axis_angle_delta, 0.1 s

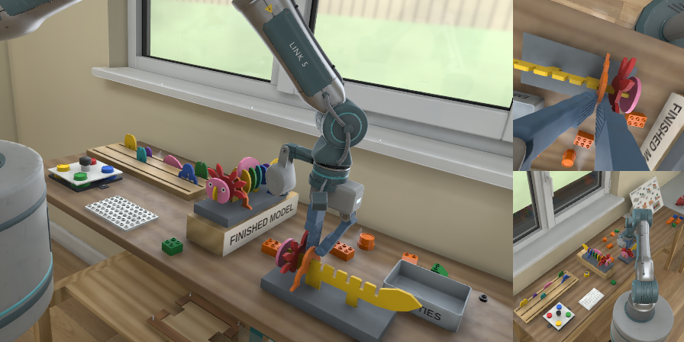R 506 -413 85, 0 2 -100, -12 99 2, 5. Base. Camera -80 -763 481, 70 62 -35, 69 -72 10

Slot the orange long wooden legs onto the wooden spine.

position: 0.0 0.0 -0.9; rotation: -0.57 -0.81 -0.15 0.1; gripper: 0.0
base: 0.0 0.0 0.0
